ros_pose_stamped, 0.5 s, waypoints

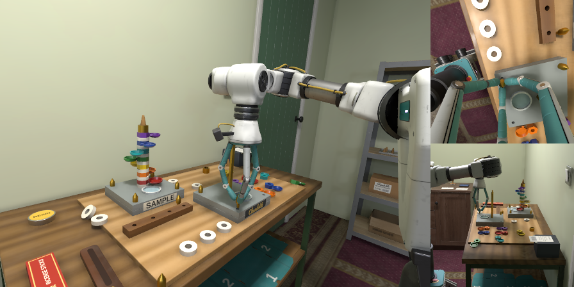R 392 20 74, 1 -3 -100, 64 -77 2, 9, tips 0 -11 199, 10 6 199, -9 5 200. Base. Camera 153 497 310, 55 -81 -18, -82 -57 7
pose: {position: {x: 0.3923, y: 0.0197, z: 0.0744}, orientation: {x: 0.940, y: 0.341, z: -0.001, w: 0.013}}
gripper: {position: 0.0093}
thumb: {thumb_x: 0.0000, thumb_y: -0.0114, thumb_z: 0.1988}
index: {index_x: 0.0100, index_y: 0.0058, index_z: 0.1991}
middle: {middle_x: -0.0087, middle_y: 0.0054, middle_z: 0.1997}
base: {forward: 0.0000, left: 0.0000, turn_left: 0.000}

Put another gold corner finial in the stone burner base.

pose: {position: {x: 0.3917, y: 0.0197, z: 0.0617}, orientation: {x: 0.940, y: 0.341, z: -0.001, w: 0.016}}
gripper: {position: 0.0000}
thumb: {thumb_x: 0.0000, thumb_y: -0.0041, thumb_z: 0.1962}
index: {index_x: 0.0007, index_y: 0.0004, index_z: 0.1953}
middle: {middle_x: 0.0016, middle_y: -0.0010, middle_z: 0.1956}
base: {forward: 0.0000, left: -0.0001, turn_left: 0.000}
